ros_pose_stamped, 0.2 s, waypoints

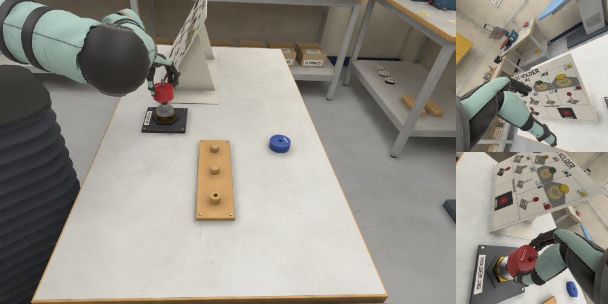R 412 -239 107, 1 -2 -100, 99 14 0, 48, tips 13 8 105, 20 68 105, 5 69 105. L 461 -83 332, 0 0 -100, -100 0 0, 81, tips 13 10 103, 18 -89 104, 3 -90 105. Base. Camera 19 -908 525, 54 55 -64, 74 -67 5
right_pose: {position: {x: 0.4119, y: -0.2385, z: 0.1072}, orientation: {x: 0.654, y: 0.756, z: -0.006, w: 0.009}}
right_gripper: {position: 0.0479}
right_thumb: {thumb_x: 0.0131, thumb_y: 0.0078, thumb_z: 0.1046}
right_index: {index_x: 0.0203, index_y: 0.0682, index_z: 0.1052}
right_middle: {middle_x: 0.0052, middle_y: 0.0685, middle_z: 0.1052}
left_pose: {position: {x: 0.4605, y: -0.0826, z: 0.3325}, orientation: {x: -0.707, y: 0.707, z: 0.001, w: 0.000}}
left_gripper: {position: 0.0806}
left_thumb: {thumb_x: 0.0127, thumb_y: 0.0103, thumb_z: 0.1033}
left_index: {index_x: 0.0178, index_y: -0.0890, index_z: 0.1043}
left_middle: {middle_x: 0.0034, middle_y: -0.0895, middle_z: 0.1053}
base: {forward: 0.0000, left: 0.0000, turn_left: 0.000}

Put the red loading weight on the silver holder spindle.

right_pose: {position: {x: 0.4125, y: -0.2387, z: 0.1056}, orientation: {x: 0.654, y: 0.756, z: -0.006, w: 0.010}}
right_gripper: {position: 0.0331}
right_thumb: {thumb_x: 0.0141, thumb_y: 0.0278, thumb_z: 0.1016}
right_index: {index_x: 0.0193, index_y: 0.0582, index_z: 0.1042}
right_middle: {middle_x: 0.0052, middle_y: 0.0595, middle_z: 0.1032}
left_pose: {position: {x: 0.4605, y: -0.0823, z: 0.3324}, orientation: {x: -0.707, y: 0.707, z: 0.001, w: 0.000}}
